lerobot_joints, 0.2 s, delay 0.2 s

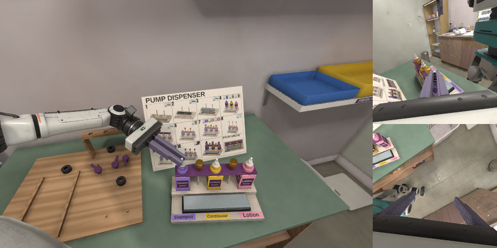R joints 16 116 11 111 -55 105 -155, 297 -412 387, 0 0 -100, 0 -100 0, 128. L joints 63 68 -82 87 156 -68 -102, 435 199 176, -3 -94 -34, -100 4 0, 10. Torso joints 393. Base. Head 26 38. Camera 148 38 575, 71 34 -62, 44 -90 0
{"right_j1.pos": 16.4, "right_j2.pos": 116.2, "right_j3.pos": 10.8, "right_j4.pos": 111.4, "right_j5.pos": -54.9, "right_j6.pos": 104.6, "right_j7.pos": -155.3, "right_grip.pos": 100, "left_j1.pos": 62.7, "left_j2.pos": 68.1, "left_j3.pos": -82.2, "left_j4.pos": 87.4, "left_j5.pos": 156.1, "left_j6.pos": -67.6, "left_j7.pos": -102.1, "left_grip.pos": 8, "t1.pos": 393.5, "forward.pos": 0.0, "left.pos": 0.0, "turn_left.pos": 0.0, "pan.pos": 25.9, "tilt.pos": 38.0}

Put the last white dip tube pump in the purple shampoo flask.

{"right_j1.pos": 16.4, "right_j2.pos": 116.2, "right_j3.pos": 10.7, "right_j4.pos": 111.5, "right_j5.pos": -55.0, "right_j6.pos": 104.6, "right_j7.pos": -155.3, "right_grip.pos": 100, "left_j1.pos": 60.2, "left_j2.pos": 67.6, "left_j3.pos": -80.0, "left_j4.pos": 86.7, "left_j5.pos": 155.5, "left_j6.pos": -67.9, "left_j7.pos": -102.7, "left_grip.pos": 6, "t1.pos": 394.1, "forward.pos": 0.0, "left.pos": -0.1, "turn_left.pos": 0.0, "pan.pos": 25.9, "tilt.pos": 38.0}
